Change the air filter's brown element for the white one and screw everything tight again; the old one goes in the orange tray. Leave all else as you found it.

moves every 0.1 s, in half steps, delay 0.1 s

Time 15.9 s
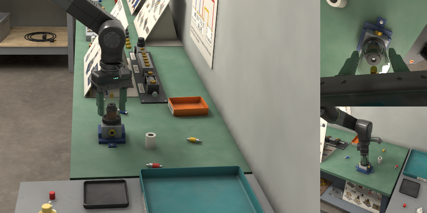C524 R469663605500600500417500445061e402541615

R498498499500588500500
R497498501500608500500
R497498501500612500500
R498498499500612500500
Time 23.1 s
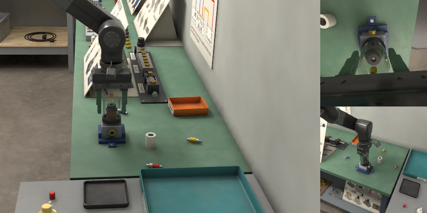C524 R469663605500600500400500495061e402541615

R498498499500612500500
R497498501500612500500
R497498501500612500500
R497500501500612500500
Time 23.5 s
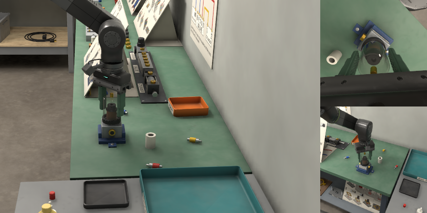C524 R469663605500600500429500570061e402541615

R498500499500612500500
R498498499500612500500
R498498499500612500500
R497498501500612500500
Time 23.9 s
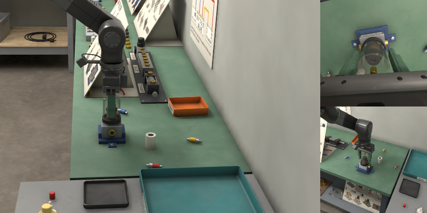C524 R469663605500600500505500600061e402541615

R497498501500612500500
R498498499500610500500
R498498499500610500500
R498500499500612500500
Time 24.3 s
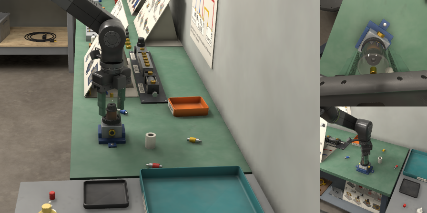C524 R469663605500600500577500564061e402541615

R497500501500612500500
R497498501500612500500
R498498499500612500500
R498498499498612499500
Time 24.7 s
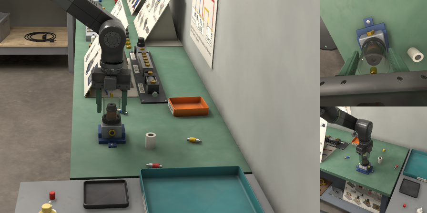C524 R469663605499600500599501486061e402541615

R498498499498612499500
R497498501501610498500
R497500501501604498500
R498500499500566500500
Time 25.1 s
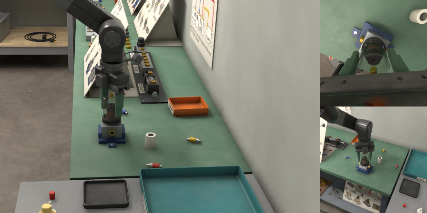C524 R469663605500600500548500412061e402541615

R498498499
R498498499500504500500
R497498501
hold
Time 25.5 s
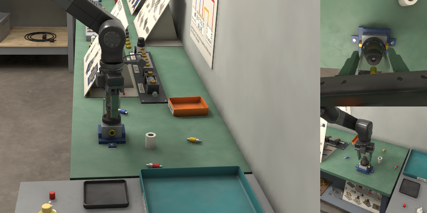C524 R469663605500600500530500405061e402541615

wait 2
R498498499500500500460
R498498499500500500460
R498498499500500500460
hold
R497500501500500500460
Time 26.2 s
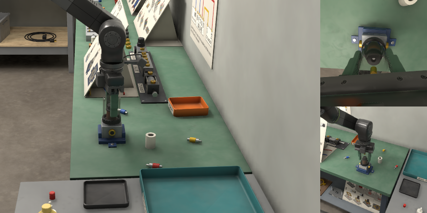C524 R469663605500600500530500405050e402541615

R497500501500500500490
R497500501500474500490
R497500501500430500490
R497500501500400500500
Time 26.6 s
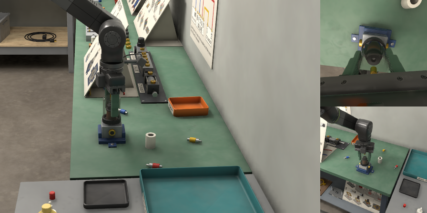C524 R469663605500600500543500410050e402541615

R497500501500390500500
R497500501500388500500
R497500501500388500500
R498500499500388500500
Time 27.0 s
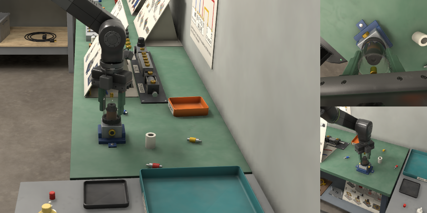C524 R469663605500600500595500470050e402541615

R498500499500388500500
R498500499500388500500
R497500501500388500500
R497500501500388500500
